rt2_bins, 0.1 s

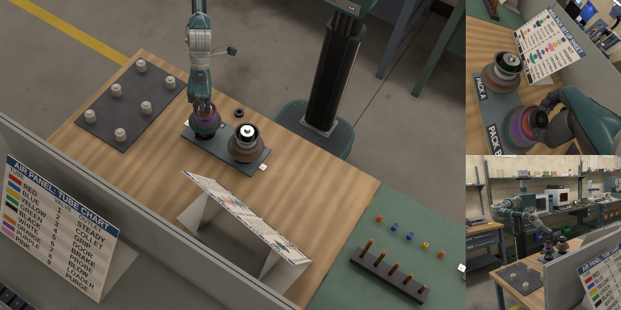R 614 -196 1026, 1 -1 -100, 82 58 1, 30, tips 15 23 125, 23 68 125, 6 68 125, -10 40 66, -21 39 60. Base. Camera 1509 445 2506, -45 -26 -85, -55 83 4

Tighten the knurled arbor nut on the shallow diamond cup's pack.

0 128 128 128 128 128 117 180 127 129 128 128 130 128 129 130 128 128 128 128 128 128 128 128 128 128
